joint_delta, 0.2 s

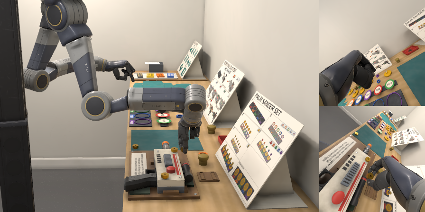R joints 50 28 -30 67 51 -96 -95, 449 -310 97, 0 0 -100, 25 97 0, 16, tips 15 31 124, 23 63 125, 6 61 125, -10 43 56, -22 42 51. L joints 26 -20 16 112 79 -58 -79, 410 274 220, 62 -16 -76, -74 20 -65, 0, tips 21 -44 80, 17 -48 125, 6 -44 74, -10 -40 66, -22 -39 59. Torso joints 797. Base. Camera -35 -1525 614, 30 92 -27, 95 -30 1

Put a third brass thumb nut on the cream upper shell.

R554538504445500439386485t501514496i499492498m500494498r500500500l500500500 L500500500500500501500500t500500501i500500500m500500500r500500500l500500500 B500500500
